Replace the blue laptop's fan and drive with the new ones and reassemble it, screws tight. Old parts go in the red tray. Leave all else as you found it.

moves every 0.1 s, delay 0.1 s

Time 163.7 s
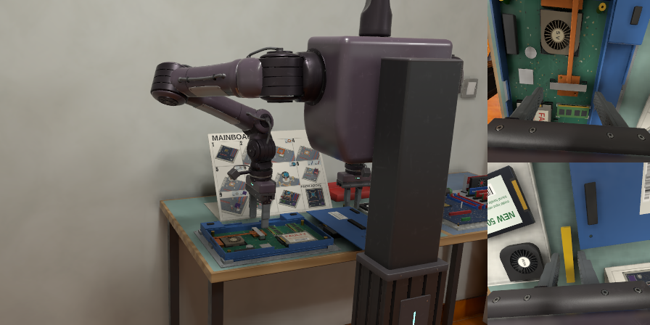C514 R598642663500600499405500469028e648525635 L514629590500600500463500593080e456527558

hold
R500490499
R498480497500502500472
R489473489499508501500
R479473478496514502500
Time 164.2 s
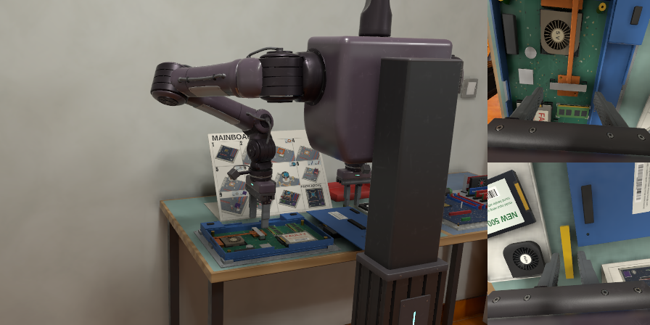C514 R597637663500600500405500470028e650523634 L514629590500600500463500593080e456527558

R469482470494520503500
R462494464493525503500 L499500499
R459500462492526504500e487511504
R459500462492526504500e486512504
R460499462492526504500e487515503
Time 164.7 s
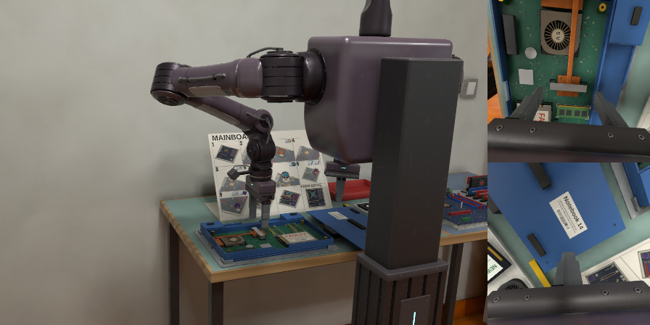C514 R578630644491599489401493514000e646525635 L514629590500600500463500593080e456527557

R460499462492527504500e488516502
R460498463493527504500
R460499463493526504500
R459499463492526504500
R459499464492527504500
